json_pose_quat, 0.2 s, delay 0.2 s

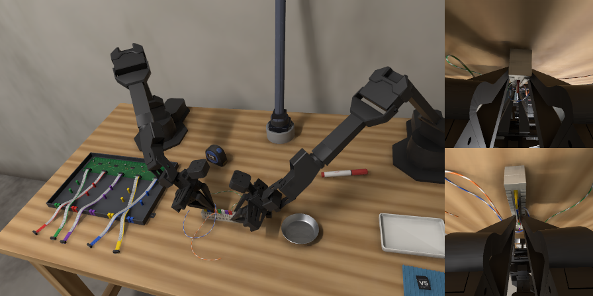R 401 -119 51, -2 62 -78, -100 -4 0, 7. L 399 -53 22, 4 -76 -65, 100 6 0, 19. Camera 956 229 795, -69 -34 -64, -31 94 -16
{"right": {"position": [0.401, -0.119, 0.051], "rotation": [0.229, -0.681, 0.654, 0.237], "gripper": 0.007}, "left": {"position": [0.399, -0.053, 0.022], "rotation": [0.305, 0.623, 0.659, -0.290], "gripper": 0.019}}

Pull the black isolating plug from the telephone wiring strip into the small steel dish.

{"right": {"gripper": 0.000}, "left": {"gripper": 0.009}}
